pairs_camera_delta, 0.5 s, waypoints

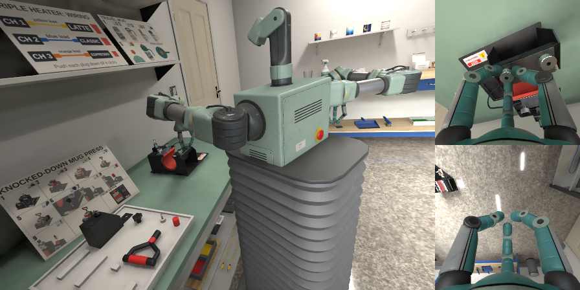R 648 -134 1121, 15 92 37, -57 -23 79, 14, tips 0 -15 147, 13 8 146, -13 7 146. L -179 -2 1159, 15 92 37, -25 40 -88, 21, tips 0 17 147, 16 -10 147, -17 -8 147. Base. Camera 1372, -15 -91 -38

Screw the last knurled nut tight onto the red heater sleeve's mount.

R: position x=+0 y=+0 z=+0 grip=+1 thumb thumb_x=+0 thumb_y=+0 thumb_z=+0 index index_x=+0 index_y=+1 index_z=+0 middle middle_x=+0 middle_y=+1 middle_z=+0 | L: position x=+0 y=+0 z=+0 rotation rx=+11.1 ry=+67.4 rz=+27.4 grip=-17 thumb thumb_x=+0 thumb_y=-10 thumb_z=-7 index index_x=-14 index_y=+10 index_z=-10 middle middle_x=+18 middle_y=+8 middle_z=-11 | base forward=+0 left=+0 turn_left=+0.0
